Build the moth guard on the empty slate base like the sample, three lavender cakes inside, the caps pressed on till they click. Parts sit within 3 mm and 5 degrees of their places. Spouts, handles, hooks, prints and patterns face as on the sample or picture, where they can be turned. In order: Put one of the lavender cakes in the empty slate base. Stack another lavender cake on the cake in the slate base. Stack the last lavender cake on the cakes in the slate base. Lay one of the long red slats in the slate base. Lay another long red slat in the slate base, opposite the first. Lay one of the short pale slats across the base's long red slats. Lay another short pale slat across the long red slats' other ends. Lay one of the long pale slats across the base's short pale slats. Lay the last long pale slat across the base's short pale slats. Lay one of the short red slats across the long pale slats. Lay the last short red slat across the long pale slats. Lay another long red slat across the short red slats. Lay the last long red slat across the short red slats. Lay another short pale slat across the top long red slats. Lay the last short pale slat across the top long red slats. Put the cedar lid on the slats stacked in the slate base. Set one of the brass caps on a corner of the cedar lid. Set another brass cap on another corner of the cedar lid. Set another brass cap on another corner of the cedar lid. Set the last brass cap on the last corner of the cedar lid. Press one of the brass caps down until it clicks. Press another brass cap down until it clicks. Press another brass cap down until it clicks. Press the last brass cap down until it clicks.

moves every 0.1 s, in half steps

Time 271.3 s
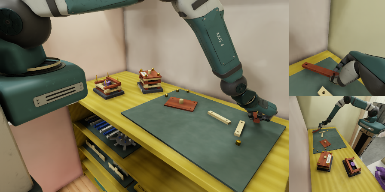C525 R609588391523585547591498459007t515531625i516560626m506544566e514478366

R499468502
R499484502
Rm500501498
hold
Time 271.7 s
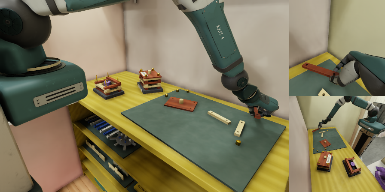C525 R609585391523585547591498459007t515531625i516560626m506544564e513474366

hold
R489498506502500501500
R475494514502498501500
R454488525500496500500
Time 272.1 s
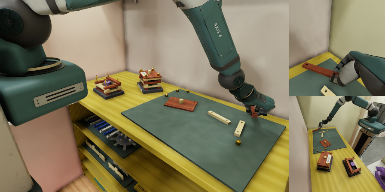C525 R605584393522585548591499459007t515531625i516560626m506545563e513473367

R432486536503494499500
R416484544503492499500
R408482550502490501500
R406480553502488501500
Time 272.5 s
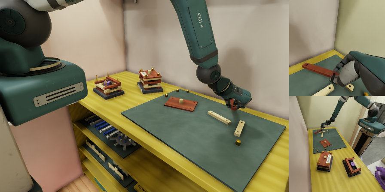C525 R589581400520584550593499464007t515531625i516560626m506545563e508462371

R406480553502488501500
R405482555502488501500
R405482555502486501500
R405480555502486501500
